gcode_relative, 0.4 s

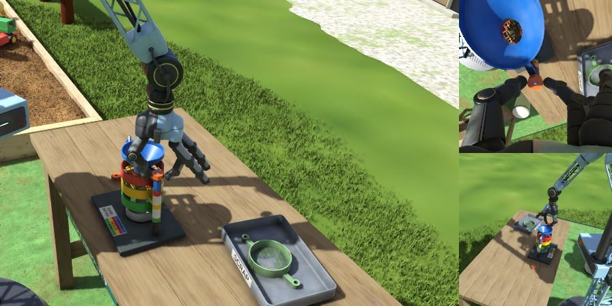R 484 362 987, 1 0 -100, 83 56 1, 32, tips 0 -29 175, 30 120 161, 0 26 178, -30 119 162. Base. Camera 1096 -392 1652, -41 75 -52, 83 54 12

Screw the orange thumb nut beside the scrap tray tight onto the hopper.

G91 G1 X0.0 Y0.0 Z-0.5 A-0.5 B0.2 C44.8 S31.9
M100 (thumb) 0.0 3.3 0.1
M100 (index) 0.0 5.2 -4.4
M100 (middle) 0.0 -2.8 -0.1
M100 (ring) 0.0 4.7 -5.3
